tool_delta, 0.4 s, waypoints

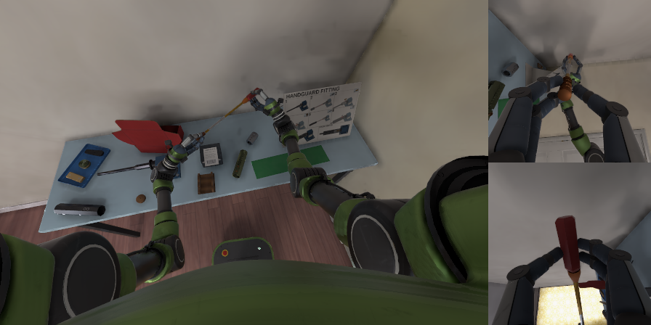R 45 624 696, -71 3 70, 3 100 -1, 19, tips 0 -17 144, 12 18 146, -12 19 146. L -192 641 466, 69 -3 72, 11 -98 -15, 8, tips 0 14 144, 12 -18 147, -12 -4 144. Base. Camera 961, 0 88 47, 100 0 0

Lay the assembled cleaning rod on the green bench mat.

R501500500500500501486t500523490i500475488m500473487 L500500499500500499532t500511501i500487499m500470502 B500500500
